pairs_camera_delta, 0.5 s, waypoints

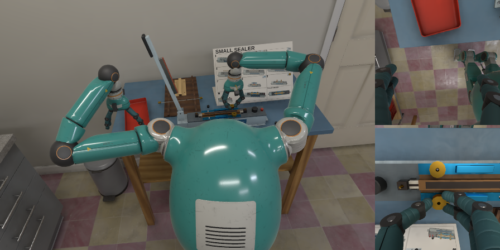R 220 -98 1197, 7 75 65, -99 11 -3, 14, tips 0 -16 145, 12 15 146, -12 15 146. L -260 -2 1021, 8 75 66, 99 0 -11, 126, tips 0 75 145, 12 -74 147, -12 -74 147. Base. Camera 826, -8 -75 -66

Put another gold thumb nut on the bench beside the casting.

R: position x=+3 y=-14 z=-6 rotation rx=+0.1 ry=-0.3 rz=-0.2 grip=-14 thumb thumb_x=+0 thumb_y=+12 thumb_z=-5 index index_x=+0 index_y=-8 index_z=-3 middle middle_x=+0 middle_y=-9 middle_z=-4 | L: position x=+0 y=+0 z=+0 | base forward=+0 left=+0 turn_left=+0.0
